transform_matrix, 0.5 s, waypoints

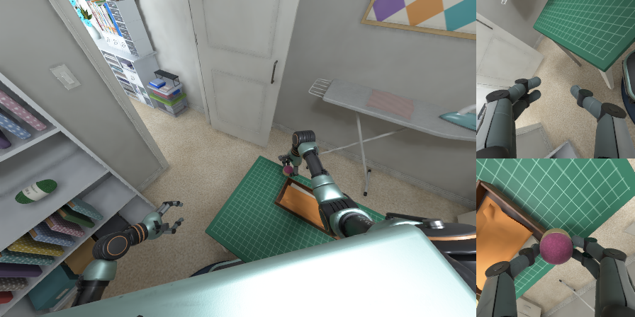R 519 -374 878, 0 0 -100, 100 0 0, 44, tips 0 -31 145, 12 31 146, -12 30 146. L 383 178 934, 50 -59 -64, -79 0 -62, 46, tips 0 32 146, 12 -31 147, -12 -31 147. Base. Head -12 53. Camera 125 -15 1587, 59 -12 -80, -21 -98 0
right matrix: -0.001 1.000 0.001 0.519 1.000 0.001 -0.002 -0.374 -0.002 0.001 -1.000 0.878; gripper: 0.044; thumb: 0.000 -0.031 0.145; index: 0.012 0.031 0.146; middle: -0.012 0.030 0.146
left matrix: -0.362 -0.787 0.499 0.383 -0.810 0.002 -0.586 0.178 0.461 -0.616 -0.638 0.934; gripper: 0.046; thumb: 0.000 0.032 0.146; index: 0.012 -0.031 0.147; middle: -0.012 -0.031 0.147
base: 0.000 0.000 0.000
head: -0.208 0.924

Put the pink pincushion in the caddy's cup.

right matrix: 0.001 1.000 -0.003 0.372 1.000 -0.001 0.001 -0.514 0.001 -0.003 -1.000 0.879; gripper: 0.030; thumb: 0.000 -0.020 0.143; index: 0.012 0.021 0.144; middle: -0.012 0.022 0.145
left matrix: -0.362 -0.787 0.499 0.383 -0.810 0.001 -0.586 0.177 0.461 -0.617 -0.638 0.935; thumb: 0.000 0.033 0.146
head: -0.205 0.925
